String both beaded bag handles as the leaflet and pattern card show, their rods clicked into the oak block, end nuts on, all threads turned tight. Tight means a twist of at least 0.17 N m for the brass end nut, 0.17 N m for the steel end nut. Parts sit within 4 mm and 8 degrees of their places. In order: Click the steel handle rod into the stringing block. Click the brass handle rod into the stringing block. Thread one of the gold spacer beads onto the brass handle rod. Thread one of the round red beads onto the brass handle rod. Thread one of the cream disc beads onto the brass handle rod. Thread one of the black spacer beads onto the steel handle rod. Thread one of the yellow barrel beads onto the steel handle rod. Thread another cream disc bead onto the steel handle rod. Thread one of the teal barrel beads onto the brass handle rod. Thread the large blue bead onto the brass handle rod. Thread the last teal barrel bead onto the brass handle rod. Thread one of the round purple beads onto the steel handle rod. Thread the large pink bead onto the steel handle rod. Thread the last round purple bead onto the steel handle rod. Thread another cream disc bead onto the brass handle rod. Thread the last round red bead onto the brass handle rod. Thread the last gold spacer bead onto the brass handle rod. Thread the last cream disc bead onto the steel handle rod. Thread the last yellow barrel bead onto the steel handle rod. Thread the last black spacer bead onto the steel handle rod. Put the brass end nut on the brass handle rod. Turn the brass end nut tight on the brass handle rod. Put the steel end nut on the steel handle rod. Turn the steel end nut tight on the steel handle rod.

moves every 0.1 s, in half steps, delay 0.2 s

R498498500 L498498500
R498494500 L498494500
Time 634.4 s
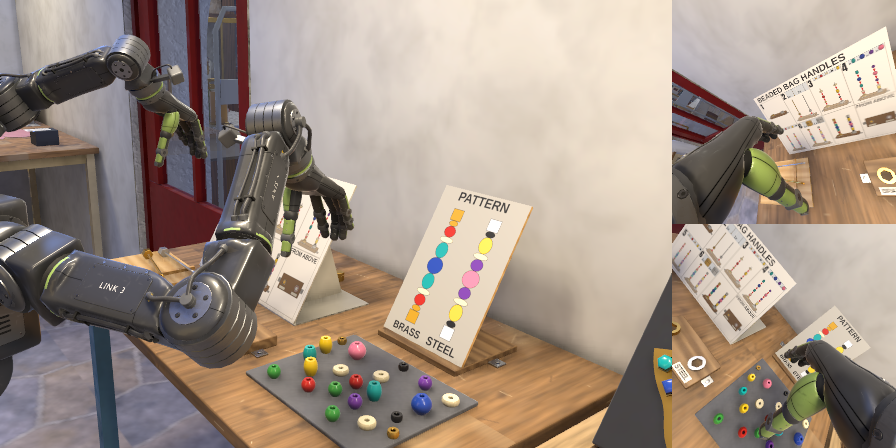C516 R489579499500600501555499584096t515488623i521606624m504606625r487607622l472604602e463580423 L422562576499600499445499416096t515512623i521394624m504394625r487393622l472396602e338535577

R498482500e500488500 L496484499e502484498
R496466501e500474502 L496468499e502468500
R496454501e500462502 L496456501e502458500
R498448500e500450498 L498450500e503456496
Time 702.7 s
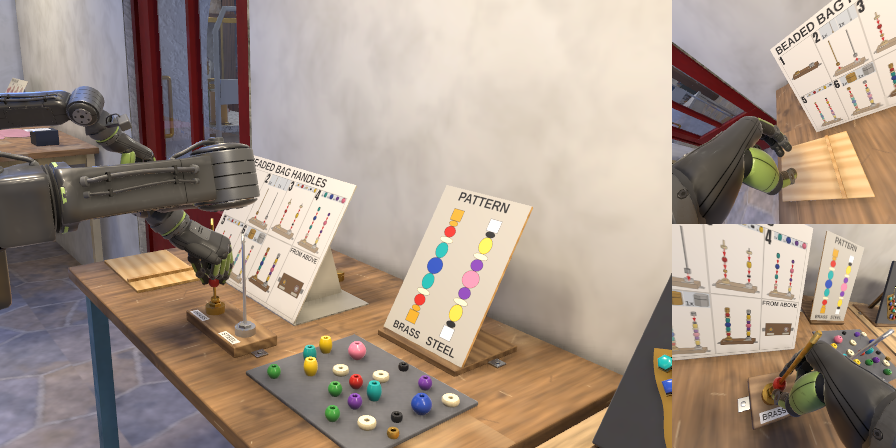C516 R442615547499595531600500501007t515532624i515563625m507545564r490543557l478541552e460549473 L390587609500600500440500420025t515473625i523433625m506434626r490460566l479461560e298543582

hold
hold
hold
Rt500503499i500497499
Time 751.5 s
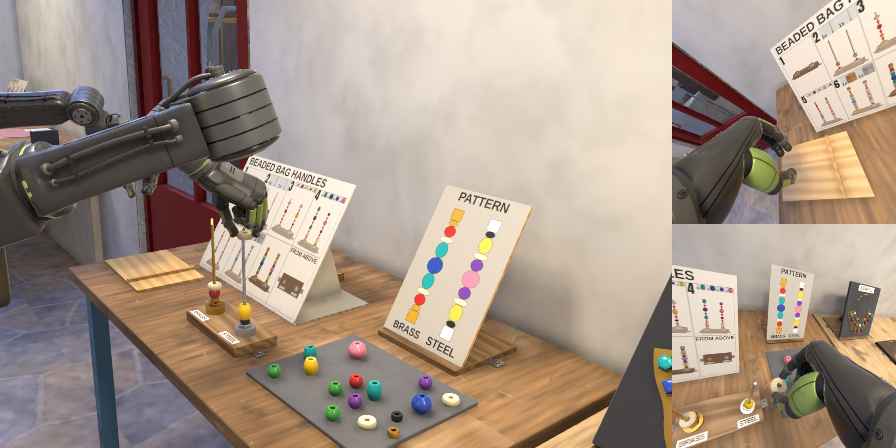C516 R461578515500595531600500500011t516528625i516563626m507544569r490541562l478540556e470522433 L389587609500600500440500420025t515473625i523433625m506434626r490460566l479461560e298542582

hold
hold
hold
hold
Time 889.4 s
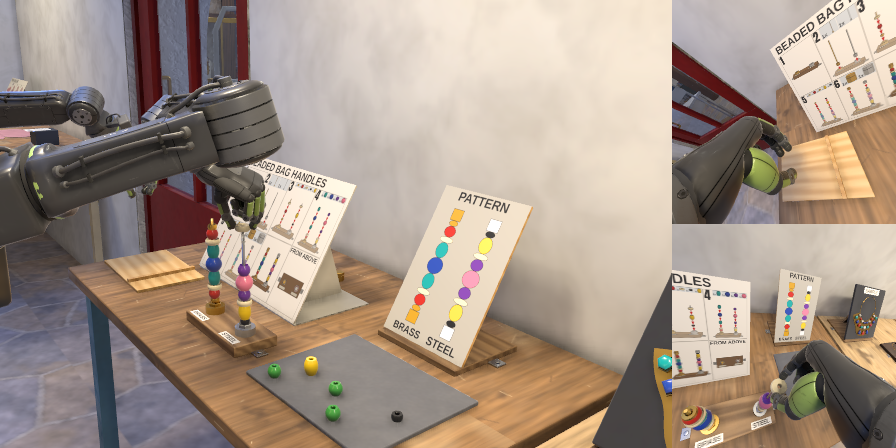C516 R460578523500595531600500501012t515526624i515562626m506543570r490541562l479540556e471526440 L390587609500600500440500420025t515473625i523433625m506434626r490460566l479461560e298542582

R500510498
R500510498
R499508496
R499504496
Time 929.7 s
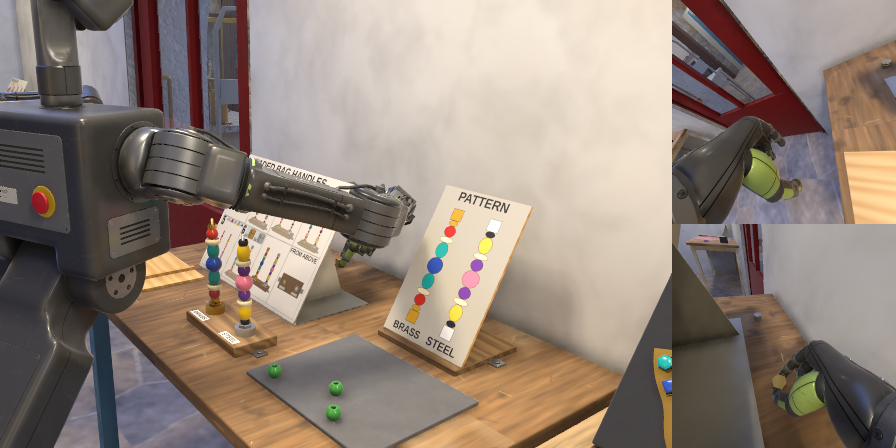C516 R506623609448586502504500600007t516532624i516564625m506545563r490542556l478542551e514573511 L369590657501600499454500411033t515486625i515420626m506456574r490460566l479461560e291544595

R499416494501506510500 L448516505500528498500t500498500i500504500m499500500r499500500l500501500
R495410493 L446516503500528498500t500496500m500500501r500500501
R493404493500498498500 L446516503498528498500t499500500i500499500m500500501r500500501
R495400495499498492500e508452499 L446516505498528498500t500495499i500505499m500500499r500500499l501500499
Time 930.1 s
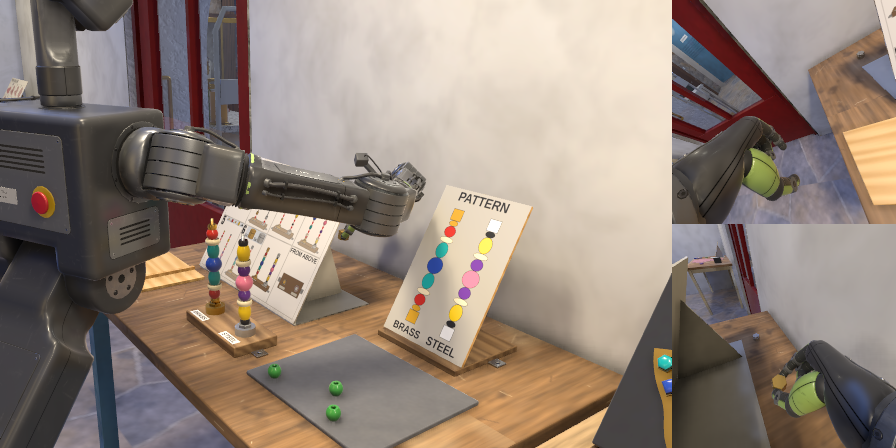C516 R507606609440580507511500599007t516532624i516564625m506545563r490542556l478542551e517566508 L357594659502600497437500423025t515481624i515427625m506457574r490460565l478461559e285547589

R496400497499496490500e505448505 L446516505500528498500t500497500i500501500m500500499r500499500l500499500
R496402497499492490500e502446514 L446516503500526498500i500503500l500499500
R492400497499486490500e497450523 L446518503498528500500i500499500m500500501r500500501
R487400496501480490500 L448516505498528500500e507506507
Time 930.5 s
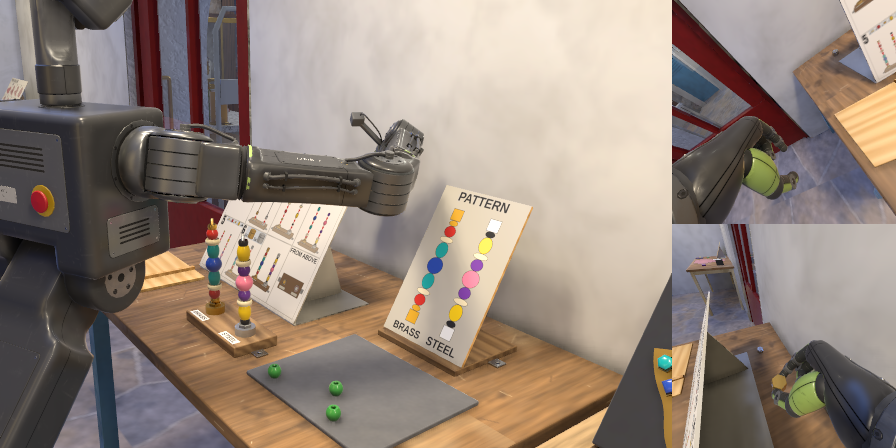C516 R506585608443582505509500600007t516532624i516564625m506545563r490542556l478542551e519556507 L345598660504600495422500438019t515478624i515430625m506457574r490460566l479461559e283547585

R475406495501474492500 L450514505498526500500e510498511
R461416493501470494500 L452514504498526500500e512498515
R446440487499468496500 L464512501498520500500e510502513
R433454485500466498500 L480506499500512500500
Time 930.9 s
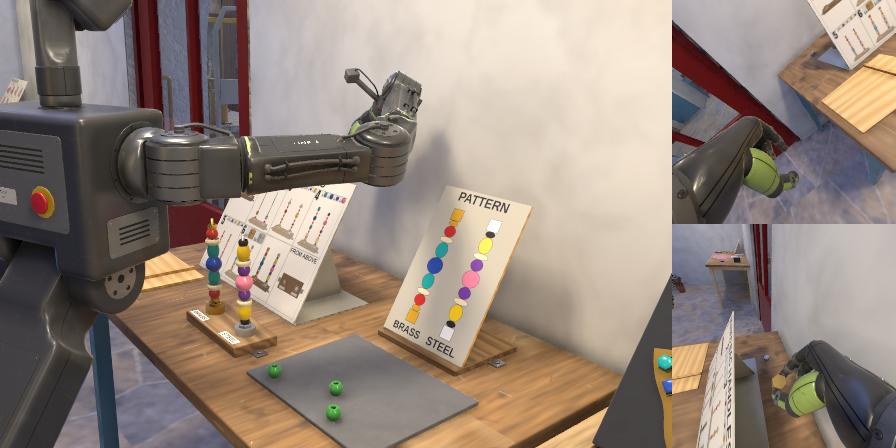C516 R503564607449586498495500600007t516532624i516564625m506545563r490542556l478542551e517545513 L333602661503600493411500455020t515477624i515429625m506457574r490460567l478461560e283548586

R427472483500464498500 L490500497500506500500
R425486484500464500500
R423498486500464502500
R423504486500464502500
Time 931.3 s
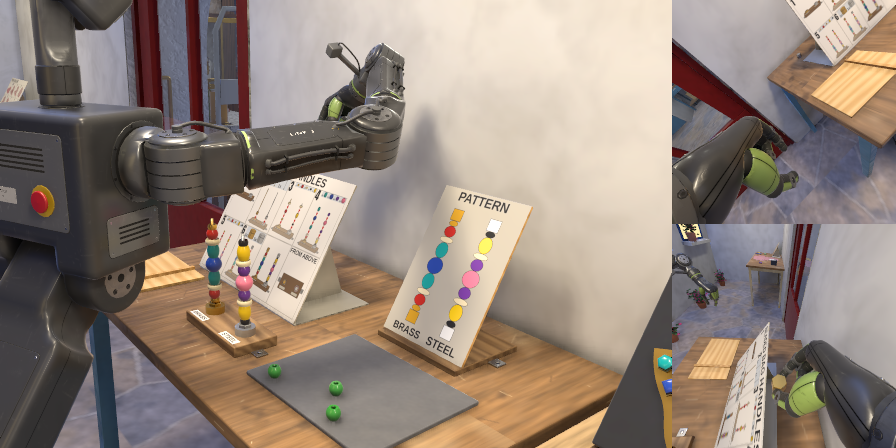C516 R489554604454588485469500595007t516532624i516564625m506545563r490542556l478542551e514541519 L328605662503600492406500465020t515477624i515428625m506457574r490460567l478461560e285549588

R425508486500464500500
R423512484500464500500
R423514484500466502500
R425516482500466502500
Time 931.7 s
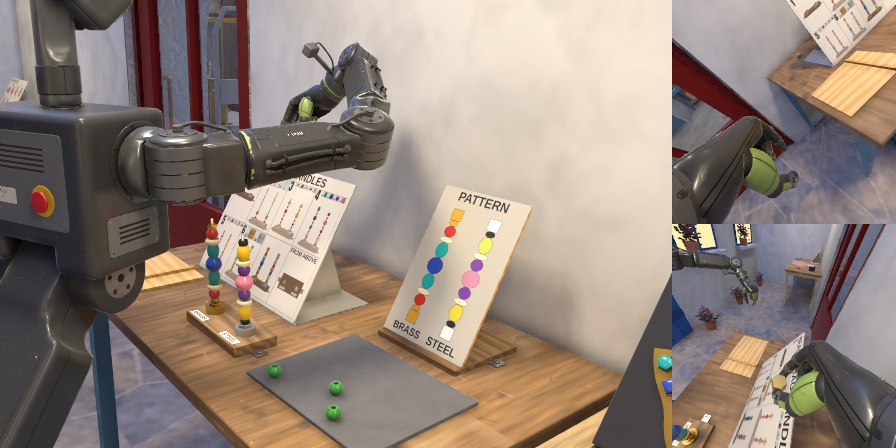C516 R472555601460588473444500583007t516532624i516564625m506545563r490542556l478542551e511542526 L328605662503600492406500465020t515477624i515428625m506457574r490460567l478461560e285549588

R425518482500464500500
R427518483500464500500
R425518484500464500500e467506541
R423518482500464500500e467506537
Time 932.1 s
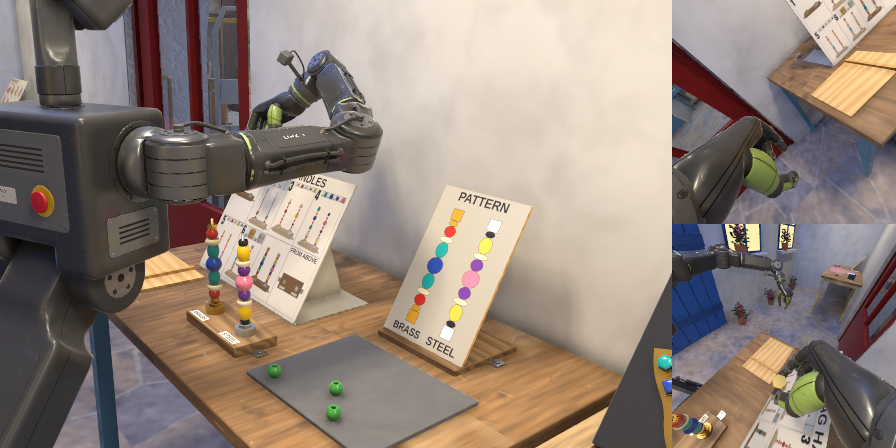C516 R455559597469588463424500565007t516532624i516564625m506545563r490542556l478542551e506545533 L328605662503600492406500465020t515477624i515428625m506457574r490460567l478461560e285549588

R425516480500466502500e463508541
R425516482500466502500e459510542
R427516483500466500500t502512497r500501500e453510545
R433516483500468500500e453506541
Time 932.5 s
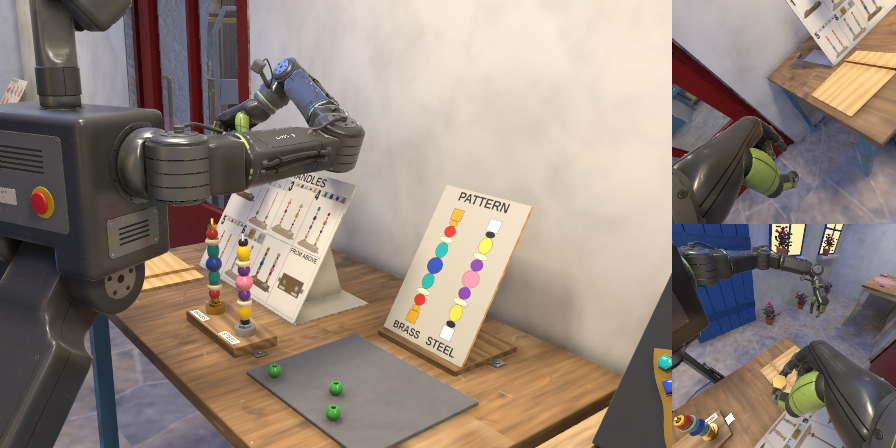C516 R438563593480588456409500542007t516532624i516564625m506545563r490542556l478542551e499547542 L327604662503600492406500465020t515477624i515428625m506457574r490460567l478461560e285549588

R450512486500476500500
R468504490500486500500
R485502492500494500500
hold
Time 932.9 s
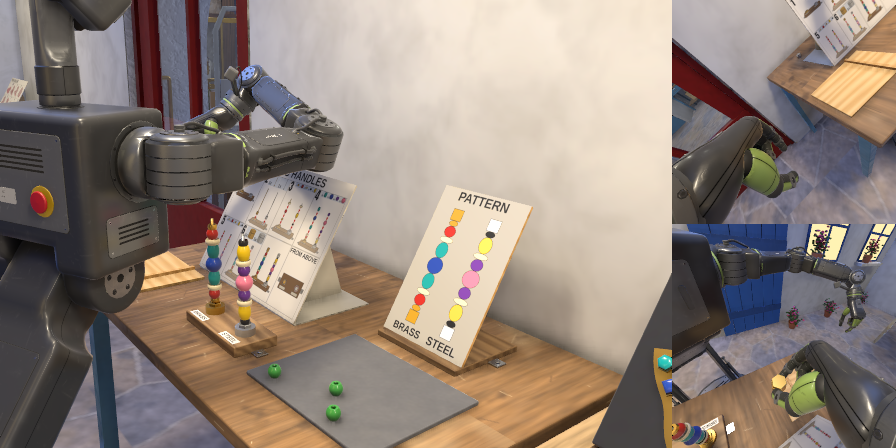C516 R424567591491587452402501519007t516532624i516564625m506545563r490543556l478542551e490548550 L327605662503600492406500465020t515477624i515428625m506457574r490460567l478461560e285549588

hold
hold
hold
B500501495
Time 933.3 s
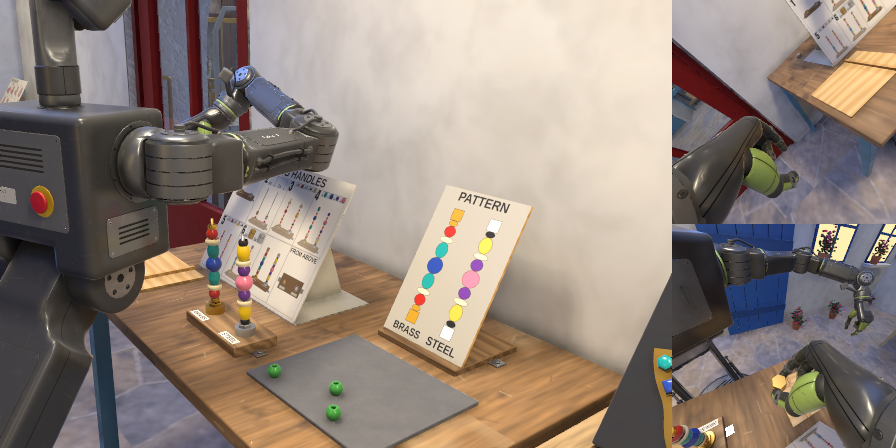C516 R422567590492587452401501517007t516532624i516564625m506545563r490543556l478542551e488549551 L328605662503600492406500465020t515477624i515428625m506457574r490460567l478461560e285549588

B499504487
B498507477
L500498498 B498509467
B498511457
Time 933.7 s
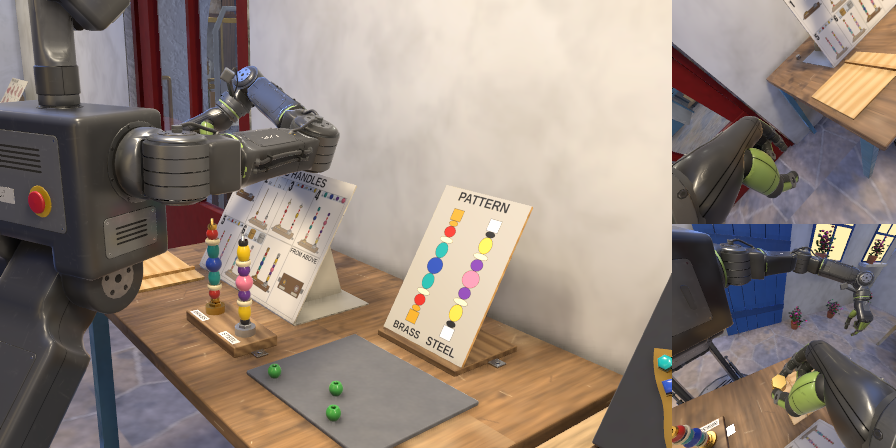C516 R424567589491587452402500519007t516532624i516564625m506545563r490543556l478542551e488549549 L331604663503600492405500467020t515477624i515428625m506457574r490460567l478461560e285549590

B498514449
B497516442
B497517435
B497519429
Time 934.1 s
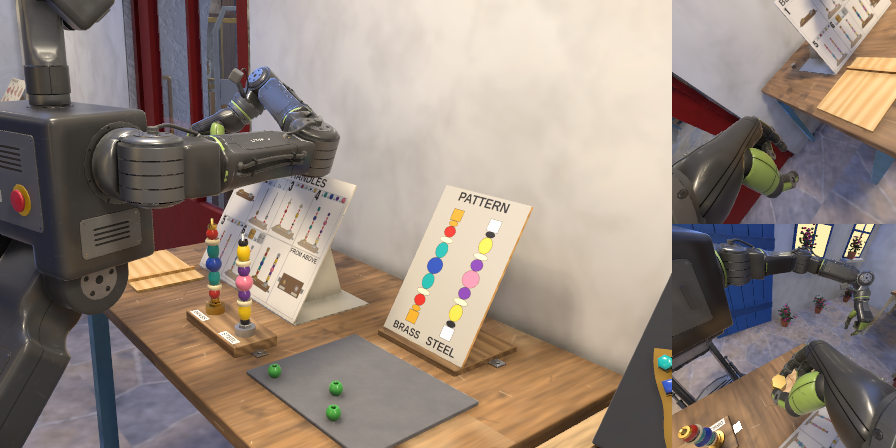C516 R430567586485587454406501533007t516532624i516564625m506545563r490543556l478542551e489549538 L349605672502600491402500481020t515477624i515428625m506457574r490460567l478461560e292549604

B497520426
B496521423
B496521423
B496521421
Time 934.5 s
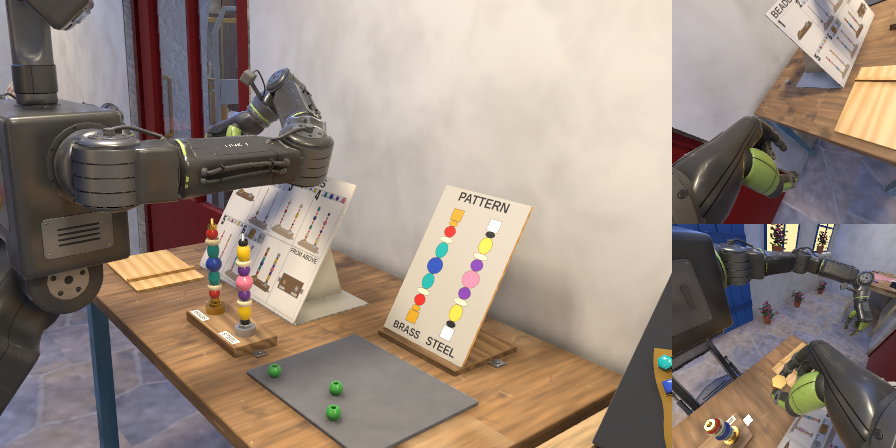C516 R440567576474587459417501555007t516532624i516564625m506545563r490543556l478542551e485549514 L383605681499600491400500506020t515477624i515428625m506457574r490460567l478461560e314549631

B497521423
B497521425
B497519430
B497518434
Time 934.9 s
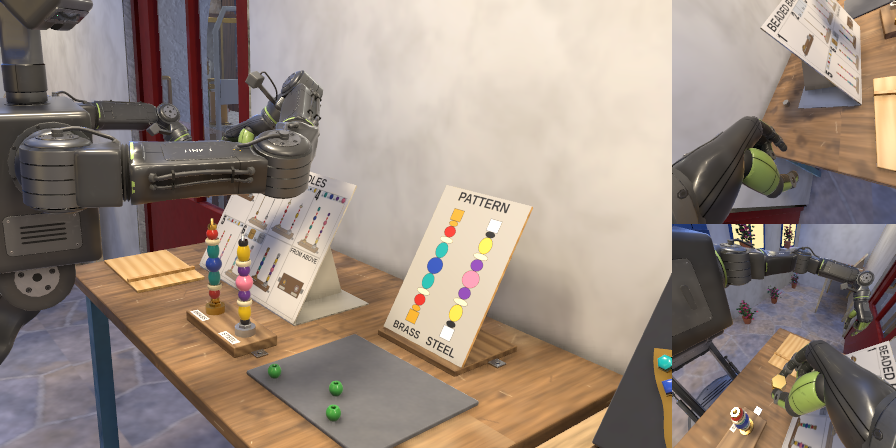C516 R447567567466587466430501572007t516532624i516564625m506545563r490543556l478542551e478549499 L412604681497600491404500527020t515477624i515428625m506457574r490460567l478461560e331549645

B497516440
B497514449
B498512457
B498509466
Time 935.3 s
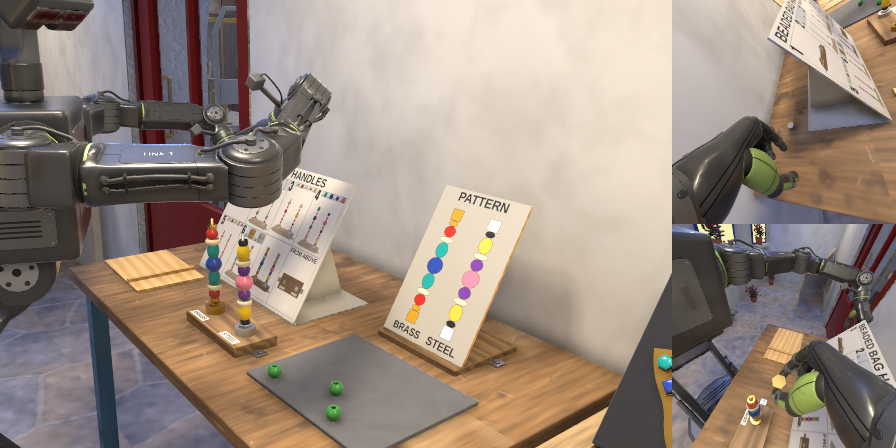C516 R451567557460587473446501584007t516532624i516564625m506545563r490543556l478542551e468549484 L439605676496600492411500545020t515477624i515428625m506457574r490460567l478461560e354549656

B498506475
B499504484
hold
hold
